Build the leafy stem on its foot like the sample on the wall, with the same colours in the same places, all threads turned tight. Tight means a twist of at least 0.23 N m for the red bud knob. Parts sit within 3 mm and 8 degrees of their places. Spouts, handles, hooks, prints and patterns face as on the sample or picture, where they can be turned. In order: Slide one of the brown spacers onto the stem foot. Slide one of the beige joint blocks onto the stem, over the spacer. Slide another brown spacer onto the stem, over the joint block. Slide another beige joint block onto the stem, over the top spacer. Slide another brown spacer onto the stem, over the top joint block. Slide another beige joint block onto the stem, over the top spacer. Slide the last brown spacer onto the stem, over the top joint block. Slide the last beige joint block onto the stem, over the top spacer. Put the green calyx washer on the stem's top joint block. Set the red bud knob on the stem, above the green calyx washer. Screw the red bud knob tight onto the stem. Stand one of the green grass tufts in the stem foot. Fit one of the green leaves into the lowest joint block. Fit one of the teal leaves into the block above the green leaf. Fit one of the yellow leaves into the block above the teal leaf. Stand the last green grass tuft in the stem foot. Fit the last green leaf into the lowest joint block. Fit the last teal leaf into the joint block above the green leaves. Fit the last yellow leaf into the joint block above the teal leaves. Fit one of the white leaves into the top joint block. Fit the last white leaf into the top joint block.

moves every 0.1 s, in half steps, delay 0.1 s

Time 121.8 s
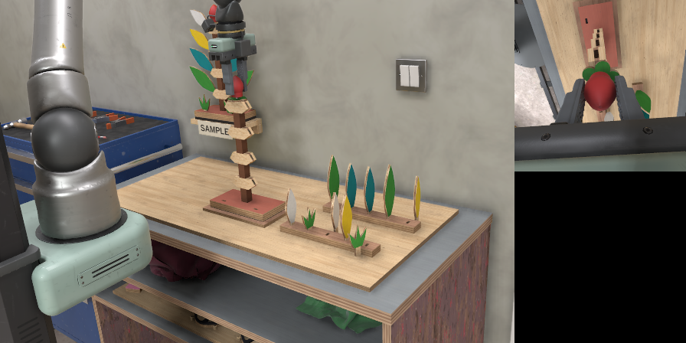C520 R483573587500600501569500572033e405490547

R500500500500604500500
R500500500500604500500
R500500500500604500500
R500500500500604500500e480544543
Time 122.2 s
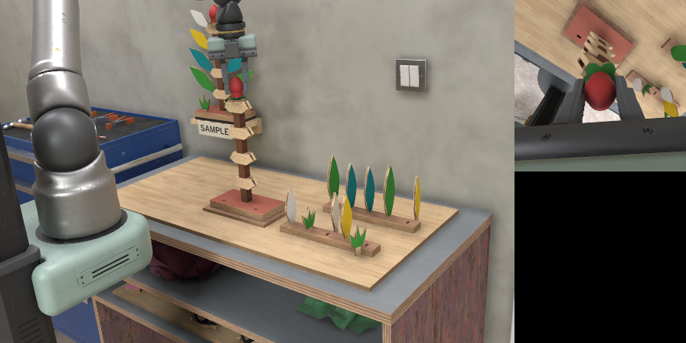C520 R483573587500600501600500501033e400498555

R500500500500604500500
R500500500500602500500
R500500500500580500500
R500500500500538500500
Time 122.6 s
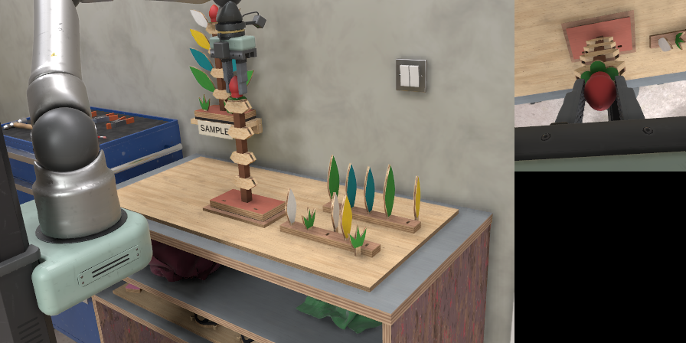C520 R483573587500600500563500423033e395507564

hold
hold
R500500502500500500512
hold
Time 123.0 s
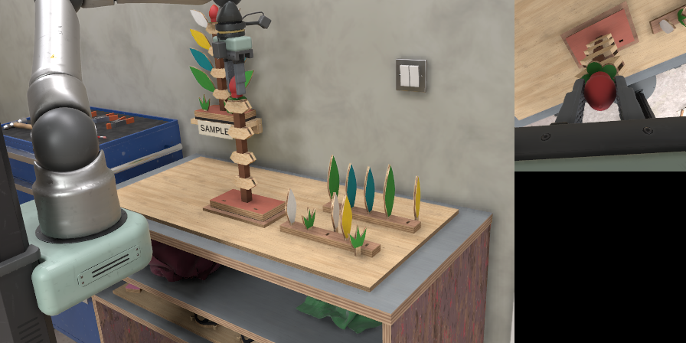C520 R483573587500600500550500413033e395509565

hold
hold
R500500498500492500500
R500500498500456500500
